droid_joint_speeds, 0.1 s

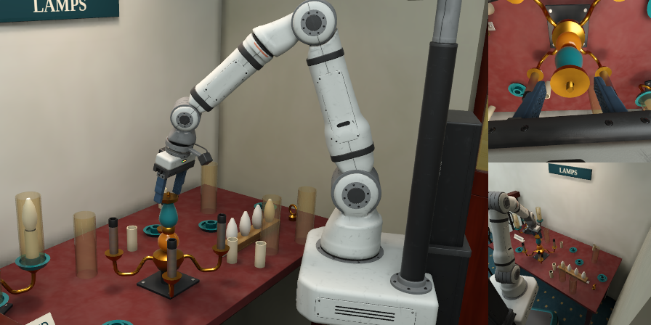R joints -2 13 122 -11 32 30, 528 -6 259, 23 -9 -97, 34 94 -1, 67. Torso joints 516. Camera 92 1384 809, 16 -94 -30, -98 -18 4

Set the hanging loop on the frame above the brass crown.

[0.25, -0.29, -0.02, 0.28, 0.35, -0.54, 0.39, 0.000]
